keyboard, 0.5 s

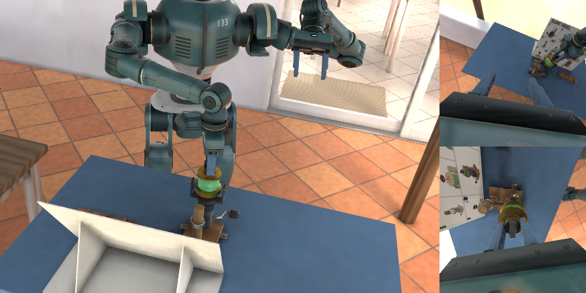R 36 728 985, 0 100 0, -10 0 100, 31. L 305 535 1205, -4 70 -71, -100 1 7, 68. Base. Camera 970, 5 56 83, 100 -9 0

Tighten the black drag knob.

R> q1 z11
